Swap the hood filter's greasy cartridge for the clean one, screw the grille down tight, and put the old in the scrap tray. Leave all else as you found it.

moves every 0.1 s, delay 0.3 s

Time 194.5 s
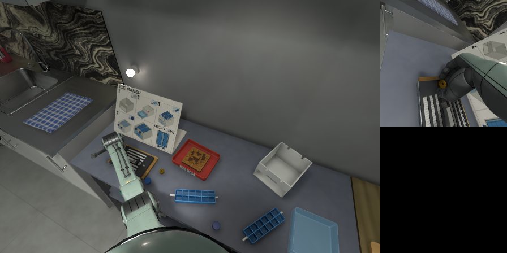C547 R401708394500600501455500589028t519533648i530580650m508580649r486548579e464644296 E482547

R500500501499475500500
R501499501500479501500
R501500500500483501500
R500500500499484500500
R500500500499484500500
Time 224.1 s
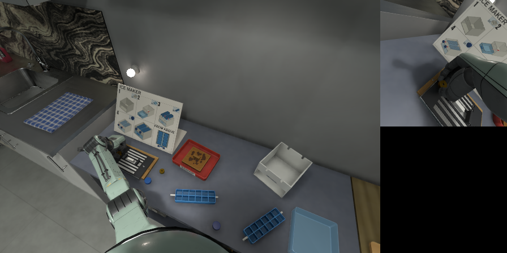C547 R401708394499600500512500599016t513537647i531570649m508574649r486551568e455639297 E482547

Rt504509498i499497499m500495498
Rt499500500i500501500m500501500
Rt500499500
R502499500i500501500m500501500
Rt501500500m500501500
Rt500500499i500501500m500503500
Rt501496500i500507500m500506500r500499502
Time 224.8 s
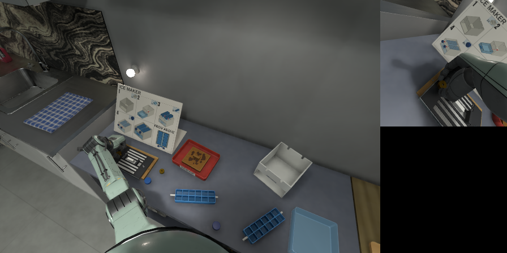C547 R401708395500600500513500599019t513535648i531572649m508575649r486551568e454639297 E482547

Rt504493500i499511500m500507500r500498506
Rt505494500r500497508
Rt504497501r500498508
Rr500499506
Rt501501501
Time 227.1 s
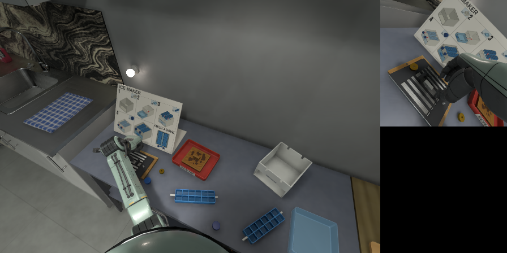C547 R429697384500600500515500599036t519529649i530584649m508583649r487548580e473656281 E482547

R543510483499501499500
R534511486500501499500
R523511491500501499500
R513509495
R507507498
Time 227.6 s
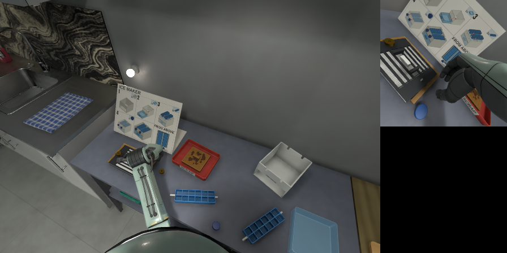C547 R455701374499600500517500599036t519529649i530584649m508583649r487548580e487663266 E482547

R502505500
R500503500
R500502499
hold
R500500500
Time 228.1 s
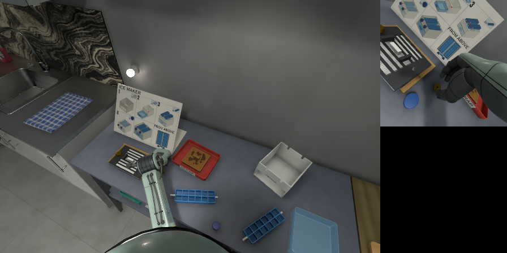C547 R462705371500600500517500598036t519529649i530584649m508583649r487548580e490664261 E482547

hold
hold
R500504500
R501510500500501500500
R501513500
R500513500i500501500m500501500
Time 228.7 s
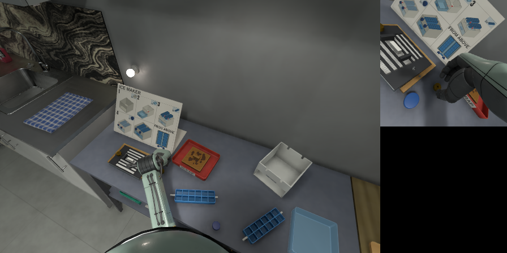C547 R462706371500600500517500598036t519529649i530584649m508583649r487548580e490664261 E482547

R500512499t500504500i500498500m500497500
R500509500i500497500
R500505500m500496500
Ri500497500
Rt500502499i500501500m501500500
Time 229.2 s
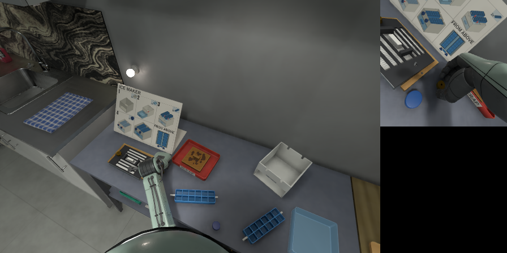C547 R463712371500600499518500598033t519530649i530583649m508582649r487548580e491665260 E482547

Rt501506499i500499500m500498500r500501497
Rt500502500r500501500
Rt500502501i500495501m500496501
Rt500501501i500492501m500496501r500500502
Rt500503500i500496500m500496500
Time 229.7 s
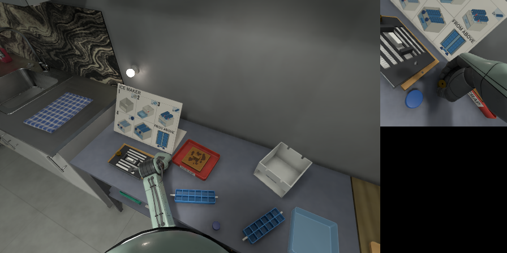C547 R463713371500600500518500598026t520536648i530581649m508579649r487549578e491665260 E482547

Rt500499500i500495500m500501500
Rt500504499i500497499m500498499
Rt501510498i500494499m500495498r500500497
Rt501515496i499493498m500492497r500500496
Rt501512497i499495498m500494498
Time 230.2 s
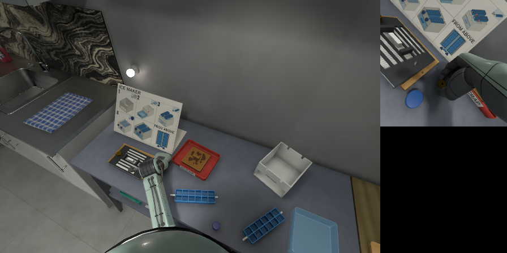C547 R463713371500600500518500598022t520535649i531575650m508577650r487549580e491665260 E482547

Ri499494498r500500497
Rt501511497m500494498r500500497
Rt501512497r500500497
Rr500500497
Rm499493498r500501497
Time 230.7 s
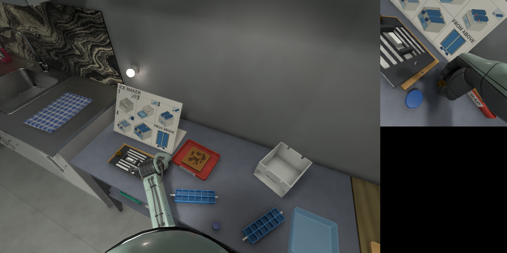C547 R463713371500600500518500598019t519537649i531574650m508575650r487549575e491665260 E482547

R500498500t502513496r500501497
R500489500r500501497
R496479501t502514496i499493498m500493497r500501497
R483472503
R470470506500500500500r500501498
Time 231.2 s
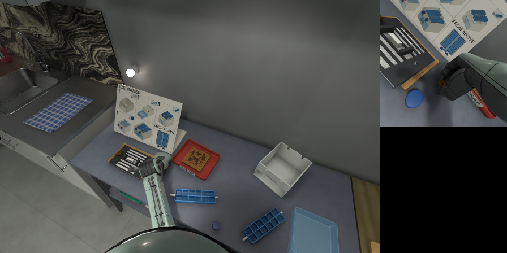C547 R463712371500600500518500598018t520537649i531574650m508575650r487550571e491665260 E482547

R461475509t502515496i498492498m500492497r500501499
R459484509
R467493507
R478498504
R488501502
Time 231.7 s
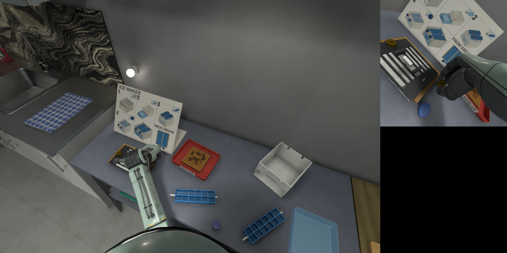C547 R449699374500600500519500598018t520537648i531574650m508575650r486551567e485663267 E482547

R493502501
R497503501
R499502501
R500501500
hold
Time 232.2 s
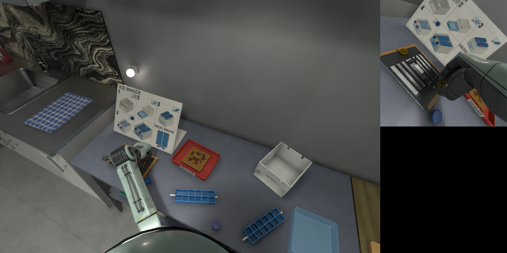C547 R439698375500600500518500598018t520537648i531574650m508575650r486551567e480660272 E482547

hold
R500502500
R499507500501500501500
R497511500
R498512500501499500500
R499510500
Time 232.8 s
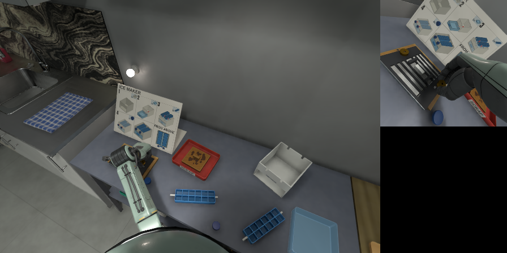C547 R439699376500600500518500598018t520537648i531574650m508575650r486551567e480660272 E482547

R500508499
R500506500
R500505500
R500504500
R500503500
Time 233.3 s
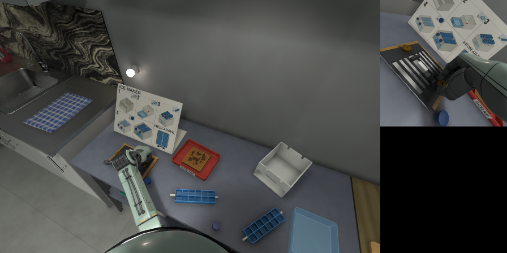C547 R438705375500600501518499598018t520537648i531574650m508575650r486551567e480661271 E482547

hold
hold
R500502501499505500500
R500502501499512500500
R500502501499522500500
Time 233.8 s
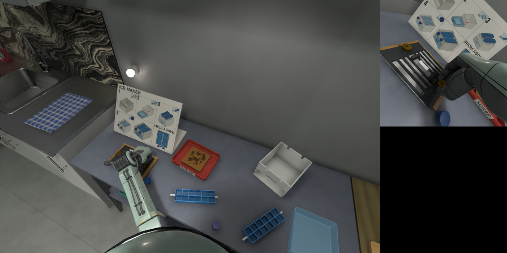C547 R438706376499600501517499598018t520537649i531573650m508575650r486551567e480661271 E482547

R500502500499531500500
R500502501499536500500
R500502501499536499500t502513497i499494498m500494498
R500502500500524499500t501505499i500498499m500498499
R500502500500509499500t501500500i500501500m500501500
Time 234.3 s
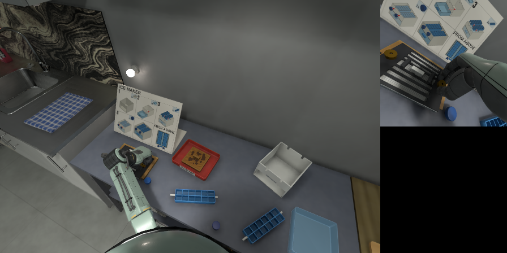C547 R438706376499600501553500585018t519537649i531573650m508574650r486551567e475658275 E482547

Rt501500500
Rt501499500i500502500m500501500
Rm500501500
Rt500498500i500503500m500503500
Rt500496499i500504500m500504500
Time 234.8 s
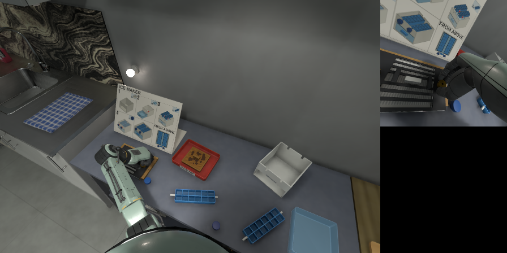C547 R438707376500600501575500566021t519535649i531574650m508576650r486551567e468654282 E482547

Ri500503500m500503500
Rt500499500i500503500m500501500r500498504
R501500499i500503500m500501500r500499506
R506499493502500498500t500497501i500506500m500505500r500499506
R512498487503500496500t500495500i500506500m500506500r500499507
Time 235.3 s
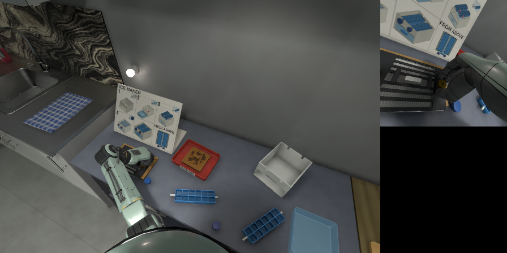C547 R438707376500600500575500566029t519531648i531578650m508580650r486551567e468654282 E482547

R514498488504500496500r500499506
R514498494504500495500r500499505
R515499507503500496500
R514500520
R494500525
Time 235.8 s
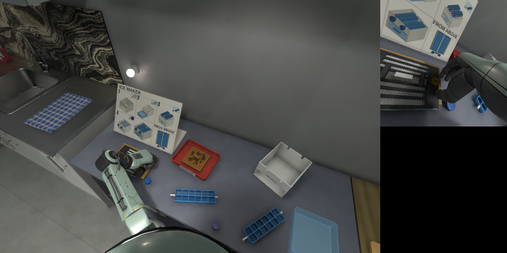C547 R443706372504600505575494566039t519528649i531585650m508585650r487549577e471657277 E482547

R471500523
R469499517500499500500
R480498510501499501500t516500502
R494500493t515508501
R504501474t506505500
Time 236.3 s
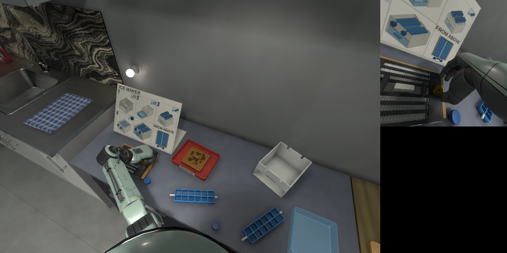C547 R440706381508599506574490567045t505522647i531585650m508586650r487549579e467653283 E482547

R522499474t499502500
R537499486500499500500t497500500
R529501503500499500500
R508502518t498499500
R483501523
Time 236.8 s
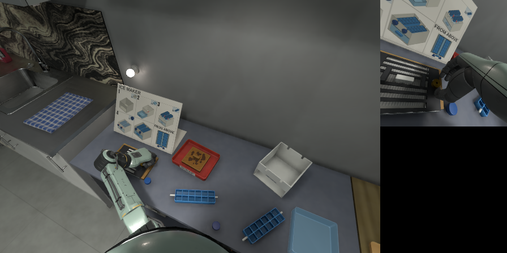C547 R444706374507599508573489567039t522527649i531585650m508586650r487549579e470656278 E482547

R465499521
R468498514501499500500t504499500
R478497509t517497502
R490498494501500501500t522507501
R502501475t513509500
